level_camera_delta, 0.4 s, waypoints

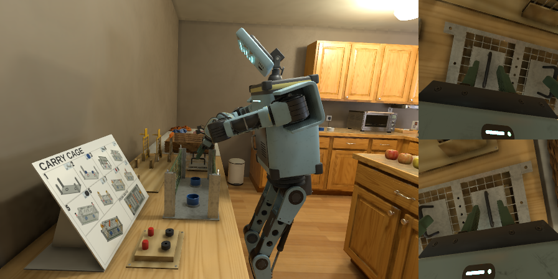R -53 346 1511, -49 87 0, -1 0 100, 40. L -52 346 1341, -49 87 -1, 0 0 100, 40. Base. Camera 1270, 1 17 98, 100 -5 0

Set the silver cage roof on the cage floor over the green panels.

R500516500499500500500 L499515500 B500500500
